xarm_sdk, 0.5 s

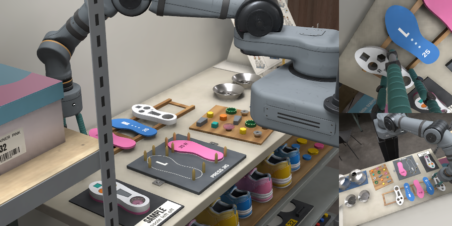R 617 283 32, 0 0 -100, -13 -99 0, 69. Camera -386 1154 740, 55 -73 -41, -80 -60 -2
arm.set_servo_cartesian([616.9, 282.5, 31.8, -180.0, 0.2, -7.3])
arm.set_gripper_position(458)

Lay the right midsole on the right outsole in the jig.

arm.set_servo_cartesian([581.6, 242.9, 80.3, -180.4, 0.4, -7.3])
arm.set_gripper_position(420)
